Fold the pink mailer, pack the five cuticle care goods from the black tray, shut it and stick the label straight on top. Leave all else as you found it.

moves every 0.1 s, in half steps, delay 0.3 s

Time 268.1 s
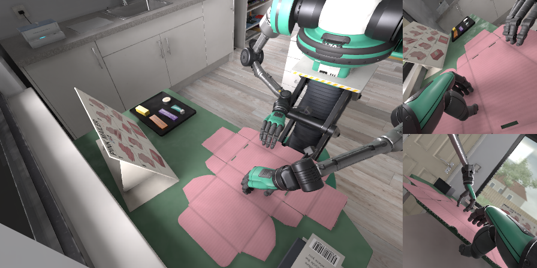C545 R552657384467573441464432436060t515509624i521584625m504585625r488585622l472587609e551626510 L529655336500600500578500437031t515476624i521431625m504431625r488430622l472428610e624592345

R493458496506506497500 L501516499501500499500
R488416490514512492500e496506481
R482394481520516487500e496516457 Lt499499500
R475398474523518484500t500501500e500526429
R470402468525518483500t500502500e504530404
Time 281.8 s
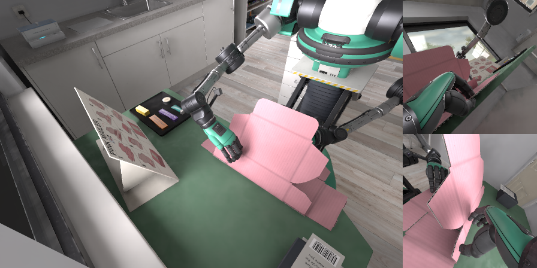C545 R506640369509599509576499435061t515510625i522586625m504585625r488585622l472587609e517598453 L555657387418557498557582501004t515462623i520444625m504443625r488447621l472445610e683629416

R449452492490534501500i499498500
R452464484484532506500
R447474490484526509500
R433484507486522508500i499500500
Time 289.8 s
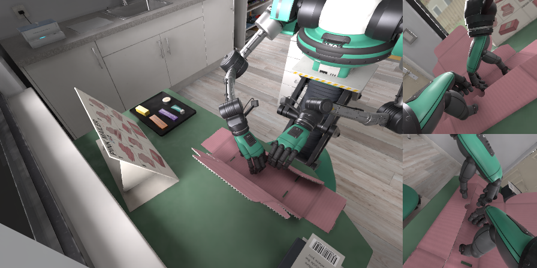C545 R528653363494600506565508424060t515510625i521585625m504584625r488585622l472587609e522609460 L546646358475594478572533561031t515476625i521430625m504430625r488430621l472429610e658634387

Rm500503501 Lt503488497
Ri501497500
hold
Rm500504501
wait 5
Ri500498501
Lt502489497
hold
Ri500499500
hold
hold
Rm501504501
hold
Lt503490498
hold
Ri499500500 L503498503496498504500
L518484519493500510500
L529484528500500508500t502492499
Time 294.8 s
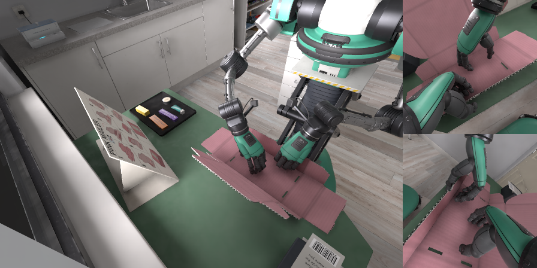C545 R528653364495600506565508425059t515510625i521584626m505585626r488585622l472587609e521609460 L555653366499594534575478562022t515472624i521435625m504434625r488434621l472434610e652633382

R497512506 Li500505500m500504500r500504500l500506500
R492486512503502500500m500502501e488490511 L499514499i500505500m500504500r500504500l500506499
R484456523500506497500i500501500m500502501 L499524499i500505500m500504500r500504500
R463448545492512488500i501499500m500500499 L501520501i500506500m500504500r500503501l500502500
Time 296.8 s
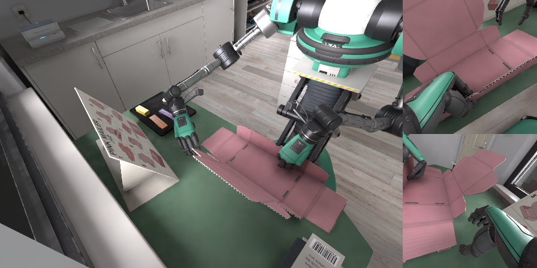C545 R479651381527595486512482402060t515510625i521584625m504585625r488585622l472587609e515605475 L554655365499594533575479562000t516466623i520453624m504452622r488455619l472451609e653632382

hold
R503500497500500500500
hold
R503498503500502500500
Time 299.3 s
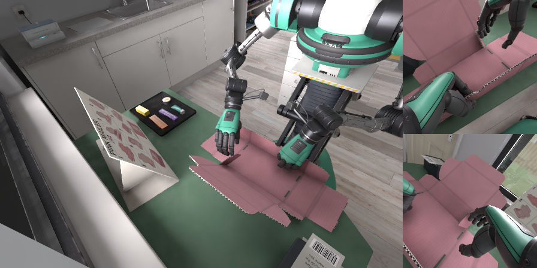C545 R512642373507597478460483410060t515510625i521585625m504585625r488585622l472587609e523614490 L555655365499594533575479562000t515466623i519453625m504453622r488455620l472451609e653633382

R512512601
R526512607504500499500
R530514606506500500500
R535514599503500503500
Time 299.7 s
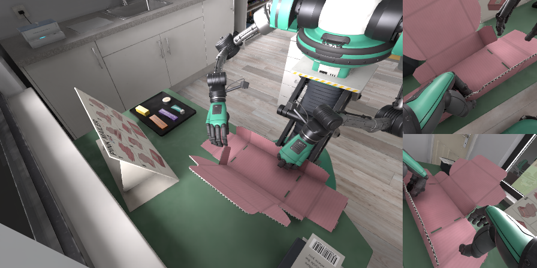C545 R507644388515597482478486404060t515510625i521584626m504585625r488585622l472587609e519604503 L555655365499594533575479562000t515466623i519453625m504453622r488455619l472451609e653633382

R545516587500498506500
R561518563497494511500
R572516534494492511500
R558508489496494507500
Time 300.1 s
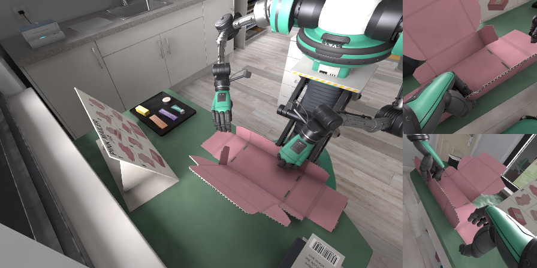C545 R514647411513598484478487403060t515510625i521584626m504585625r488585622l472587609e520580526 L555655365499594533575479562000t515466623i519453625m504453622r488455620l472451609e653633382

R527498456500496503500e517590489
R487492436504488502500
R459488429506478503500
R460486419507468502500
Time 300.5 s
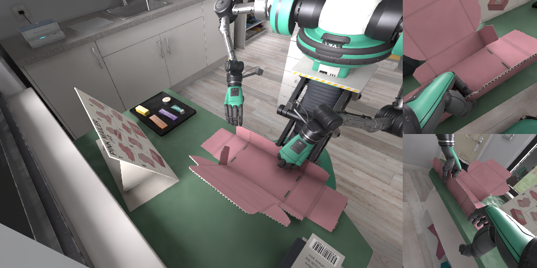C545 R525649416507598481482483403060t515510625i521584626m504585625r488585622l472587609e520576528 L555655365499594533575479562000t515465623i519452625m504453622r488455620l472451609e653633382

R482486413507464502500m499501500 Lt500478491m500504498
R517488416506462503500
R545492428504464504500
R570498454504470504500
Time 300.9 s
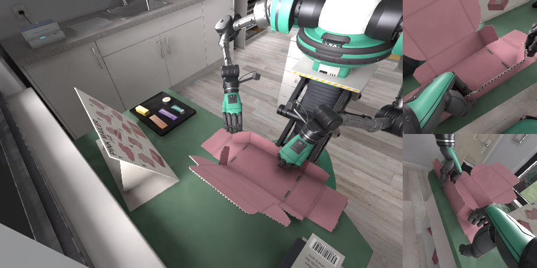C545 R520647403508599486496486401059t515510625i521584626m505583625r488585622l472587609e519594517 L555655365499594533575479562000t515465623i519452625m504452622r488455620l472451609e653632382

R576504479503480503500
R554506496501490501500i500502499
R521496499
R501460501
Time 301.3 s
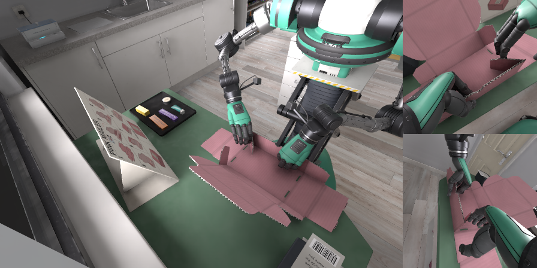C545 R527646388508599492521491403059t515510625i521583626m504584625r488585622l472587609e518605499 L555655365499594533575479562000t515466623i519453625m504453622r488455620l472451609e653632382

R494424503
R467426514497496500500
R438458527494494503500
R416492539493492504500i500499501
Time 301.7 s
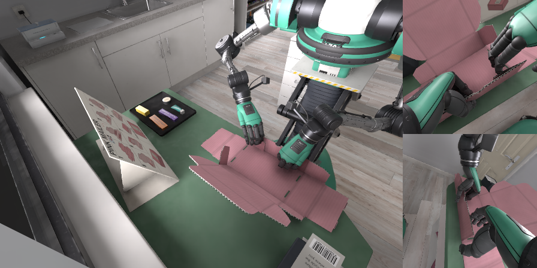C545 R534644388508599493525492404060t515510625i521585625m504584625r488585622l472587609e518606498 L555655365499594533575479562000t515466623i519453625m504453622r488455620l472451609e653632382

R411514545493490504500
R412522546489484500500
R422520545485480495500
R440516542482476492500
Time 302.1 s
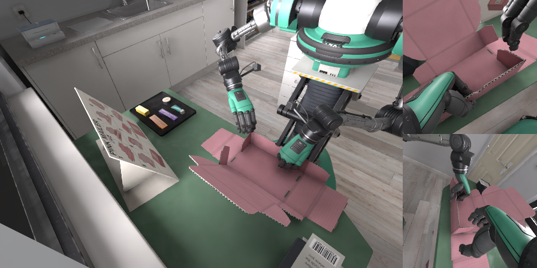C545 R524634393506599490529489405060t515510625i521585625m504584625r488585622l472587609e515599503 L555655365499594533575479562000t515466623i519453625m504453622r488455620l472451609e653632382

R458512537481474491500
R469514531479472489500
R474522527479472489500
R477548516483478491500
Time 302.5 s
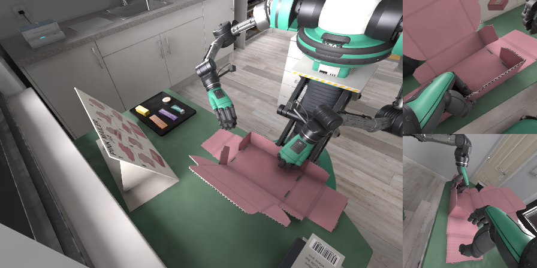C545 R509637402510598481541478411060t515510625i521584626m504584625r488585622l472587609e516595511 L555655365499594533575479562000t515466623i519453625m504453622r488455620l472451609e653632382

R483568502490486493500
R492554497496492496500
R496522496
hold
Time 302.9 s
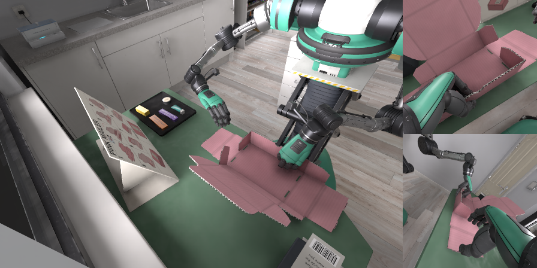C545 R503642407521593470554463424060t515510625i521584626m504584625r488585622l472587609e519600510 L555655365499594533575479562000t515466623i519453625m504453622r488455620l472451609e653632382

hold
R497508494500498500500 L497494497510500490500t501473488i500515493m501506496
R495516491500496500500 L490474493519500482500t503464481i499520489m501508495r501502499e455486463
R496514493 L486458488525500477500t503466483i499519490e438474443
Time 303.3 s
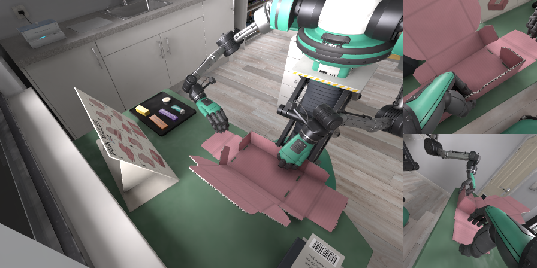C545 R502649407524592469555460427060t515510625i521584626m504584625r488585622l472587609e520604506 L555655365499594533575479562000t515466623i519453625m504453622r488455620l472451609e653632382

R499506496 L488456487526500475500t503463481i498521489m501511494r501503498e441466440
R512500489 L493468493519500485500t503461479m498513492e462474462
R523500478 Lr500503498
R532500473 L500498500501500499500t503465483i497520490m501510494
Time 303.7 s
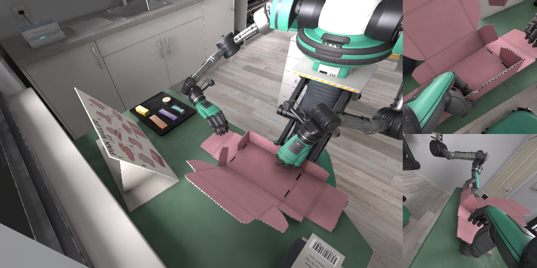C545 R501651406525592469557460428059t515510625i521584626m504584625r488585622l472587609e520605504 L554650364508590543573465560000t515465623i521453625m508452622r489454620l472451609e645630376

R531498474 L501502501499500501500t502469486i498517492m501509495r500502499
R522486477i500508500 L503518509490500510500t503465482i497519490m501510494
R513470479i501514500 L505536514479500519500t505460478i497521489m502511493r501503499
R509458483i501510500 L509546519475502523500
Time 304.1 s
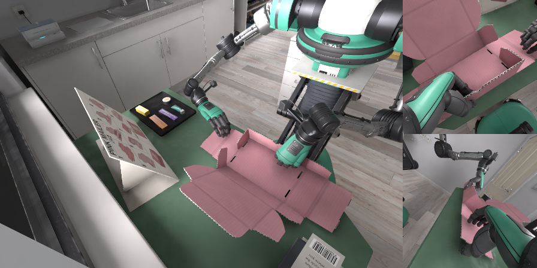C545 R505651402524592469557461428056t515510625i521577625m504584625r488585622l472587609e520606503 L553646363514586549570456557000t515465623i521452625m504453622r488454620l472451609e641627371

R510454485t502509501i500501500 L511544517479502522500t505461479i497520489
R518442475t502509500i500498500e486484494 L507530513488500514500i497521489r500503498
R525428463t501508500
R536424450t501507500
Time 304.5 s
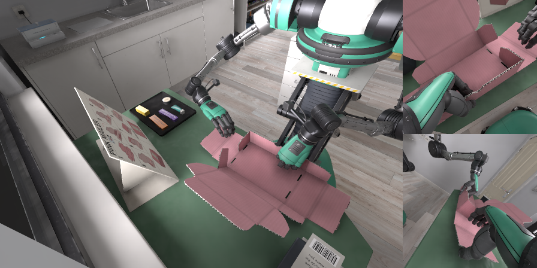C545 R507645398524592469557461428067t514504624i521587625m504584625r488585622l472587609e519605501 L554653365503593537574473561000t514465623i521452625m504453622r489455620l472451609e653630375

R543430444
R552440441t500504500
R559452440t499503500
R565468437
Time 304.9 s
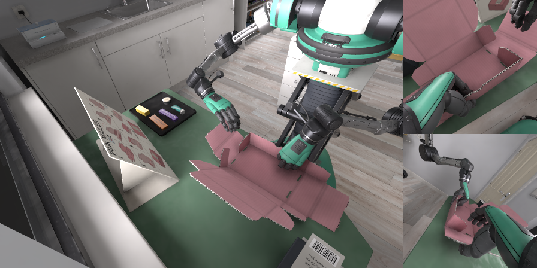C545 R512633392524592469557461428059t516510624i521585625m504584625r488585622l472587609e516603499 L555655365498594534575479563000t515465623i521452625m504454622r488455619l472451609e655630376

R557480444t499502500
R512496489t499501500
R459510541496502498500e498490542
R425520572497504497500t499500500
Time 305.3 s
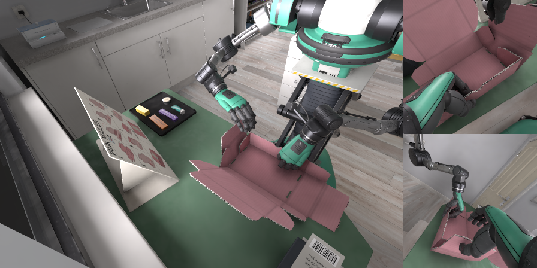C545 R525622378525592470557461428058t516512624i521585625m504584625r488585622l472587609e515605487 L555655365498594534575479562000t515465623i521452625m504454621r488455619l472451609e655630376

R421522576497504497500
R422520575497502497500t500499500
R424520574497502497500t501498500
R424522574497502497500
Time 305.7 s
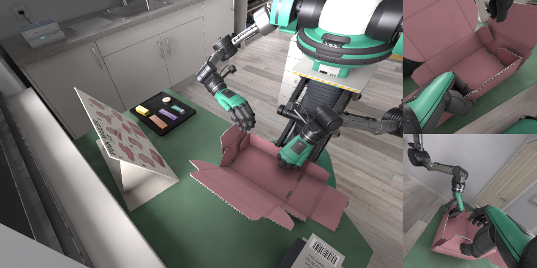C545 R519624384525591468556459428058t514512624i521585625m504584625r488585622l472587609e515603494 L555655365498594534575479562000t515465623i521452625m504454622r488455619l472451609e655631376

R424530574496504496500
R430544568493510496500t500499500
R440562559490514493500e517506530
R459584541490514493500e521520513
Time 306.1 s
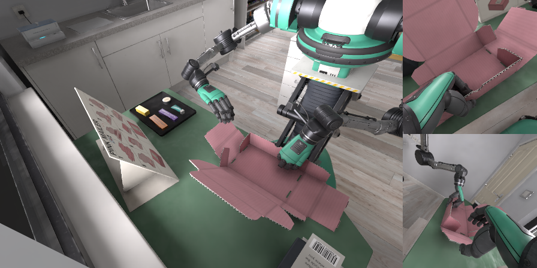C545 R502629401526590464553456428059t515510624i521585625m504584625r488585622l472587609e517600506 L555655365498594534575479562000t515465623i521452625m504454621r488455619l472451609e655631376

R477592522492510494500e523532495
R493564507494506497500e516526491
R499526501
hold
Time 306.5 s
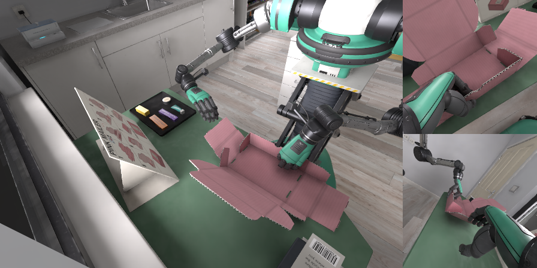C545 R492640411527586457545449427060t515509624i521585625m504584625r488585622l472587609e520602509 L555655365498594534575479562000t515465623i521452625m504454621r488455619l472451609e655631376

hold
R514484468503490500500t500503500i500497500m500497500r500497500l500497500
R531468439506482503500t500505500i500495500m500495500r500495500l500495500 Lm501511493r500501500
R541446429507478504500t500505500i500495500m500495500r500495500l500495500
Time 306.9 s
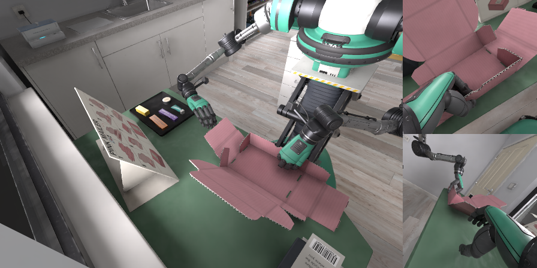C545 R491648412527585454543447427060t515509624i521585625m504584625r488585622l472587609e522605508 L555655365498594534575479562000t515465623i521452625m504454621r488455619l472451609e655630376

R546438441508478506500t500504500i500495500m500495500r500495500l500496500
R552438444510478507500t500505500i500497500m500499500
R554448441510478507500t501518497i500491499m501496499 Lm501512492r501502499
R555464435505482506500t502530492i499484497m501492498
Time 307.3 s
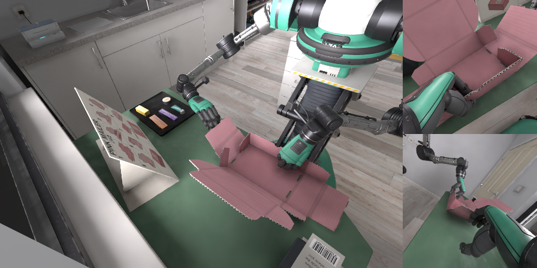C545 R496642403529586459551450430051t515513624i521580625m504580625r488580622l473582609e519606501 L555655365499594534575479562000t515465623i521453625m505454622r488455619l472451609e655630376

R553480431503488503500t500496500i500502500m500500501e492502445
R556496434503494503500m500504501
R557510438503498503500t499482504m500506502
R554532447505500506500m500505500
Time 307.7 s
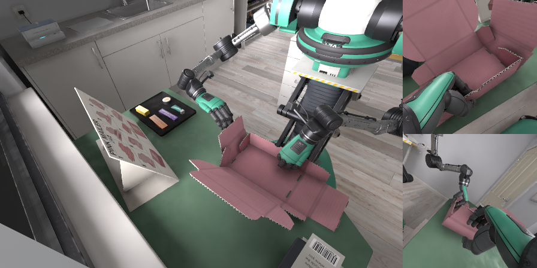C545 R507632391530590469563457436024t516532621i521569624m504573624r488577622l473580609e515604491 L555655365499594534575479562000t515465623i521453625m504454621r488455619l472451609e655630376

R548544455508500509500
R529536473507500507500m499503500
Ri500503501
R501508499
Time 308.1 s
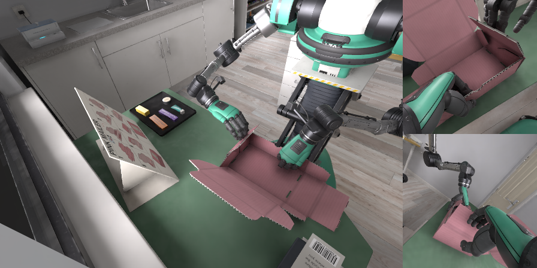C545 R518633379529592473566460436044t515517624i521575625m504576625r488577622l472580609e516606482 L555655365499594534575479562000t515465623i521452625m504454621r489455619l472451609e655630376

hold
Lt503470486i498516492m501509494
Rm500502502 L504508504t501489497i499505498m500503498r500501500
Ri499503501 L504504504500498497500t500501500i500499500m500499500r500499500
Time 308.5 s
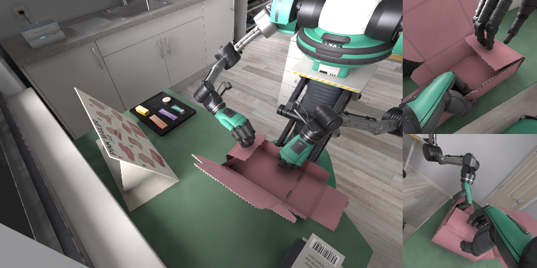C545 R522637376526593475567464435045t515517625i521576625m504577625r488577622l472580609e517607479 L555655365499594534575479562000t515465623i521452625m504454621r489455619l472451609e655630376

L504502504499496499500i500499500m500499500r500499500l500498500
R499506501501500501500i500499500 L503498503500494500500t500502500i500499500m500498500r500498500l500497500
L503496503t500502500i500499500m500498500r500497500l500496500
Rm500501501 L503492503500496500500t500505500i500494500m499493501r500496499l500493500
L503490503500496500500t500510500i500482499m500487501r500485501l499484500
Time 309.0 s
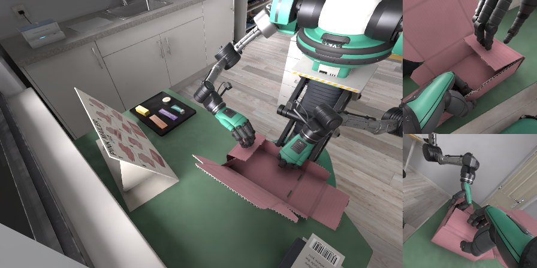C545 R522637375526593475567464435046t515517625i520579626m504577625r488577622l472580609e517608480 L555654366498594533574479564001t515467624i521450625m504452622r488454620l472450609e655631377

L503484500499494501500t500513500i500476498m500479502r500482501l500482500
L502452487489496502500t500516501i500479500m500480503r500481502l501481500
L498416474479496503500t500517501i500484501m500481502r500482501l499482500
L487398463474498505500i500490501m500487501r499486501l500485500
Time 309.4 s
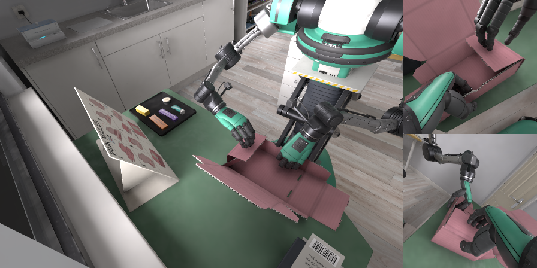C545 R522637375526593475567464436046t515517625i521577626m504578626r488577622l473580609e517608480 L556653366497594534572478566014t515472624i521442625m503444623r488447620l472441609e655631377

Rm499500500 L473406454476498506500t500504500r499488500
L454422445477500508500t500499500
L439436437480502508500
Rm500499500 L429444432480504508500
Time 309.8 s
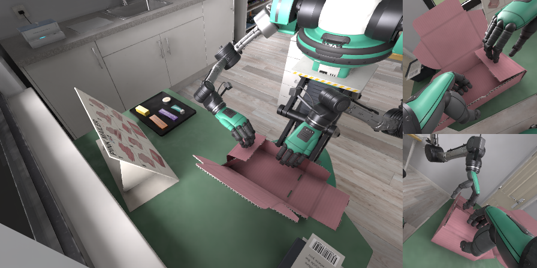C545 R522637375526593475567464435046t515517625i521577626m504578626r488577622l472580609e517607480 L555639361494597522571489570059t515492625i521418625m503419625r488422622l471416610e651629373

L428444431481502509500
L429444432480502511500
R499506501 L429442432480502511500
L429444432480504511500e453452467
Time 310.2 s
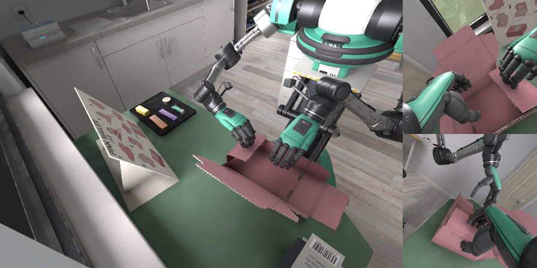C545 R522637375526593475568464436045t515517625i521577626m504578625r488577622l472580609e517608479 L541624347488599506572505569060t515491625i521416625m504416625r487416621l472413610e636621364

Ri500500499 L429444432480504511500e463442455
Rm500499500 L430444431480502511500e465440459
L430446431480502511500e464436465
L428452431481502512500e466432469
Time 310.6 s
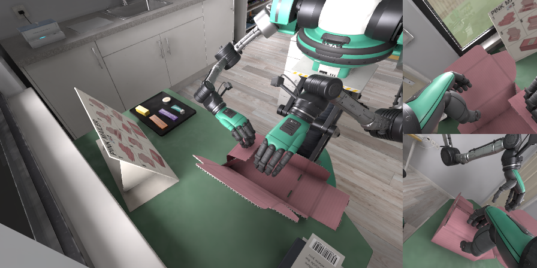C545 R522637375526593475567464436045t515517625i521577626m504578625r488577622l473580609e517608479 L528613335483598495573517567060t515491625i521416625m504416625r487416621l472413610e628614360

Ri500500501m500499501 L429466429483502511500e471430469
Rm500498501 L439510434488502508500e475454488
L455556449e483488505
L493586490e512530510
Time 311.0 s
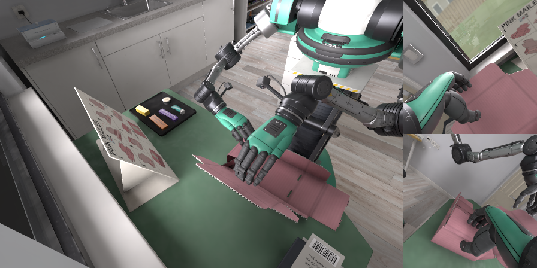C545 R522637375526593475568464436045t515517625i521577625m504578625r488577622l473580609e517608479 L513602321476595482572530562060t515491625i521416625m504416625r487416621l472413610e620601352

L527586532e541564514
L548542554497500506500e558568512
L553492557493500510500l500498499
L550472560491500508500i500502500
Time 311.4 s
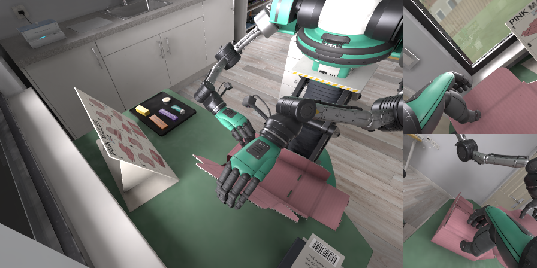C545 R522637375526593475567464436045t515517625i521577626m504577625r488577622l472580609e517608479 L504609312473594477572535560060t515491625i521416625m504416625r487415621l472413610e616596351

L549470558493500507500l501501500
L546474555496500504500i500504501l501503500
Rm500501500 L546478553497500503500l501504501
L543482550500500500500i501505501
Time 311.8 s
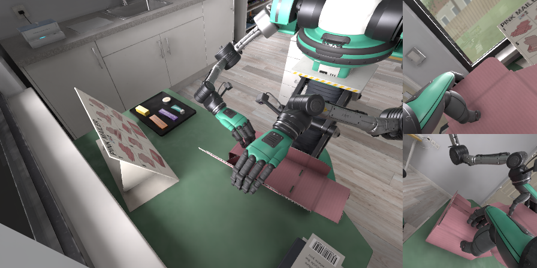C545 R522637375526593475568464436044t515517625i521577626m504576625r488577622l473580609e517608479 L515609324467590472569543558061t515491625i521413625m504416625r487415621l472411609e630608352

L541486547
L540490542504500496500i500504500e517504498
L538492541504500493500
L538492541506500492500l499499500
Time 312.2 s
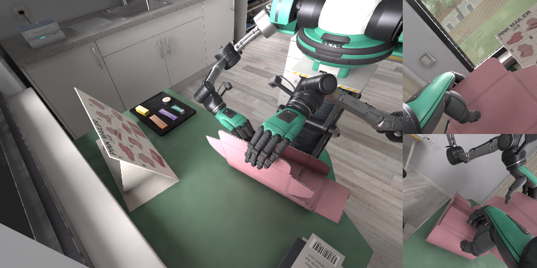C545 R522638375526593475567464435045t515517625i521577626m504576625r488577622l473580609e517608479 L524604333465589470568546557061t515491625i521415626m504416625r487415621l473414609e634611353

L537492542506500492500
Rm499501501 L535490541507500493500
L533490538506500495500i499500499
L520492525504500496500i500498500
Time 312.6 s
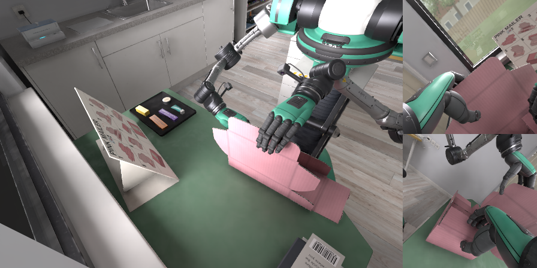C545 R522638375526593475568464435045t515517625i521577626m504576625r488577622l473580609e517608479 L532602342467590472569543558059t515491625i521418626m504416625r487415621l473414610e637612353

Rm500501500
Li500498500
hold
R500500500500500500500 L500500500
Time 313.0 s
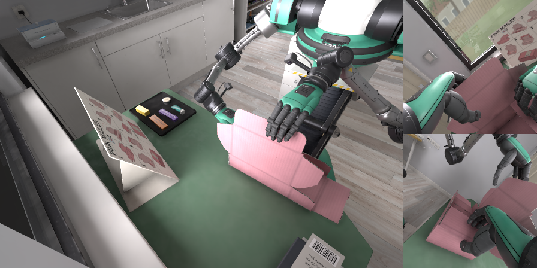C545 R522638376526593475568464435045t515517625i521577626m504576625r488577622l472580609e517608480 L538600349471592476571538560059t515491625i521418625m504416625r487415621l472413610e638613353

R501498507499498499500
R502494514496496496500
R504492519495494494500
R505492517496494496500
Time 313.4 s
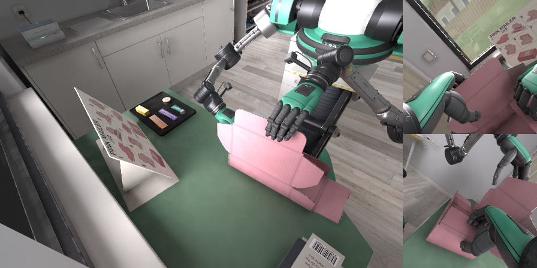C545 R522638376526593475567464435045t515517625i521577626m504577625r488577622l473580609e517608480 L538600349471593476571537560060t515491625i521416625m504416625r487415621l472413610e638613353

R504496513497496497500
hold
Ri500500499m500499500
hold
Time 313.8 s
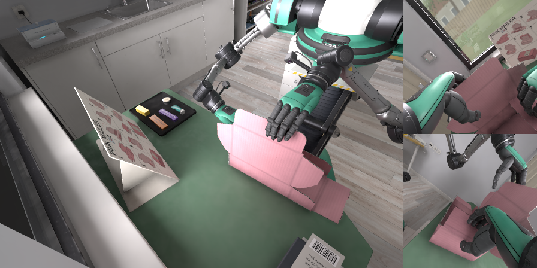C545 R523636379530592473568460439045t515517625i521577626m504578625r488577622l473580609e517608482 L538600349471593476571537560060t515491625i521415625m504416625r487415621l472413610e638613353

hold
hold
R503500500i500500501
hold
